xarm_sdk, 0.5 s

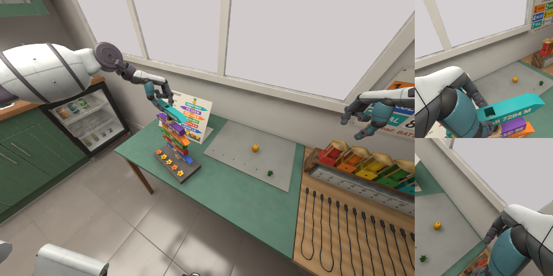R 593 -393 436, -1 1 -100, 99 14 -1, 34, tips 21 20 153, 21 96 155, 9 54 93. L 623 322 404, -20 -32 -92, -85 52 0, 11, tips 23 -37 153, 25 -80 155, 9 -55 79. Base. Head 12 46. Camera 133 18 750, 68 15 -71, 22 -98 0
right.set_servo_cartesian([593.4, -393.0, 436.1, -179.3, -0.4, 97.8])
right.set_gripper_position(245)
right.move_thumb(21.0, 20.3, 153.2)
right.move_index(21.2, 95.5, 154.7)
right.move_middle(8.8, 54.4, 93.1)
left.set_servo_cartesian([623.5, 321.5, 404.3, 179.7, -22.5, -121.4])
left.set_gripper_position(77)
left.move_thumb(23.1, -36.6, 152.6)
left.move_index(24.5, -80.3, 154.7)
left.move_middle(8.6, -55.4, 78.8)
base.move(0.0, 0.0, 0.0)
head.move(12.5, 45.6)

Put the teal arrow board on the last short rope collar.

right.set_servo_cartesian([593.5, -393.1, 437.1, -179.4, -0.4, 97.8])
right.move_thumb(21.6, 19.7, 153.2)
right.move_index(21.2, 95.6, 154.7)
right.move_middle(8.8, 54.5, 92.8)
left.set_servo_cartesian([623.6, 321.5, 375.0, 179.8, -22.6, -121.5])
left.set_gripper_position(0)
left.move_thumb(27.2, -64.3, 142.7)
left.move_index(27.5, -53.3, 145.4)
left.move_middle(8.6, -55.4, 78.7)
head.move(12.4, 45.6)
